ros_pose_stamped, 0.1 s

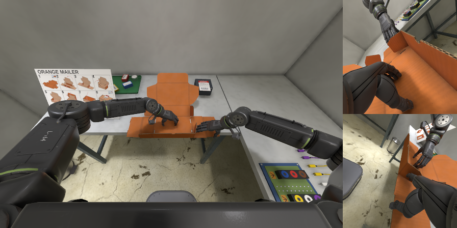R 426 -224 882, -5 -15 -99, 34 93 -16, 81, tips 20 23 103, 22 121 81, 4 127 88, -16 121 83, -33 104 71. L 509 10 865, 1 -1 -100, -9 100 -1, 60, tips 13 -3 105, 18 -75 106, 4 -75 105, -11 -76 102, -23 -77 91. Base. Head 0 52. Camera 124 -1 1451, 62 0 -78, 0 -100 0
right_pose: {position: {x: 0.4259, y: -0.2241, z: 0.8820}, orientation: {x: -0.176, y: -0.981, z: 0.077, w: 0.014}}
right_gripper: {position: 0.0806}
right_thumb: {thumb_x: 0.0198, thumb_y: 0.0234, thumb_z: 0.1031}
right_index: {index_x: 0.0223, index_y: 0.1206, index_z: 0.0812}
right_middle: {middle_x: 0.0041, middle_y: 0.1267, middle_z: 0.0877}
right_ring: {ring_x: -0.0162, ring_y: 0.1212, ring_z: 0.0828}
right_little: {little_x: -0.0325, little_y: 0.1041, little_z: 0.0708}
left_pose: {position: {x: 0.5092, y: 0.0104, z: 0.8646}, orientation: {x: -0.046, y: 0.999, z: -0.004, w: 0.005}}
left_gripper: {position: 0.0599}
left_thumb: {thumb_x: 0.0128, thumb_y: -0.0029, thumb_z: 0.1047}
left_index: {index_x: 0.0180, index_y: -0.0754, index_z: 0.1056}
left_middle: {middle_x: 0.0036, middle_y: -0.0753, middle_z: 0.1052}
left_ring: {ring_x: -0.0106, ring_y: -0.0761, ring_z: 0.1022}
left_little: {little_x: -0.0231, little_y: -0.0775, little_z: 0.0908}
base: {forward: 0.0000, left: 0.0000, turn_left: 0.000}
head: {pan: -0.001, tilt: 0.900}

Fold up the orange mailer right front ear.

right_pose: {position: {x: 0.4620, y: -0.1975, z: 0.8843}, orientation: {x: -0.083, y: -0.994, z: 0.078, w: 0.005}}
right_thumb: {thumb_x: 0.0197, thumb_y: 0.0232, thumb_z: 0.1032}
right_index: {index_x: 0.0222, index_y: 0.1205, index_z: 0.0813}
right_middle: {middle_x: -0.0006, middle_y: 0.1325, middle_z: 0.0799}
right_ring: {ring_x: -0.0154, ring_y: 0.1219, ring_z: 0.0820}
right_little: {little_x: -0.0323, little_y: 0.1040, little_z: 0.0714}
left_pose: {position: {x: 0.5087, y: 0.0114, z: 0.8520}, orientation: {x: -0.044, y: 0.999, z: 0.001, w: 0.001}}
left_gripper: {position: 0.0603}
left_thumb: {thumb_x: 0.0125, thumb_y: -0.0060, thumb_z: 0.1052}
left_index: {index_x: 0.0181, index_y: -0.0756, index_z: 0.1057}
left_middle: {middle_x: 0.0029, middle_y: -0.0820, middle_z: 0.1069}
left_ring: {ring_x: -0.0106, ring_y: -0.0756, ring_z: 0.1022}
left_little: {little_x: -0.0230, little_y: -0.0777, little_z: 0.0912}
base: {forward: 0.0000, left: -0.0001, turn_left: 0.000}
